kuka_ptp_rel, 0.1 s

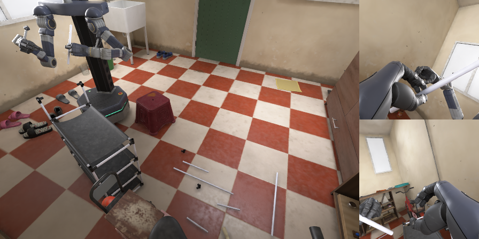R joints 9 30 -15 108 64 -58 17, 507 18 961, 9 93 -35, 84 12 53, 32, tips 15 23 125, 23 70 125, 6 70 125, -10 40 66, -21 39 59. L joints 66 54 -60 83 144 -78 -13, 444 187 958, -37 -91 -17, -77 40 -50, 7, tips 15 -33 125, 25 -54 126, 7 -55 125, -10 -43 56, -22 -41 51. Torso joints 379. Base. Camera 1538 1025 1392, -74 -7 -67, -11 99 1

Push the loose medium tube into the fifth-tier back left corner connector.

R: PTP_REL {A1 0.35, A2 -1.19, A3 0.65, A4 0.34, A5 1.71, A6 0.95, A7 -1.07}
R: GRIP(32.1)
L: PTP_REL {A1 -2.80, A2 -0.65, A3 -0.19, A4 -0.03, A5 -0.87, A6 3.33, A7 -0.38}
L: GRIP(0.0)
SET_torso({t1 1.9})
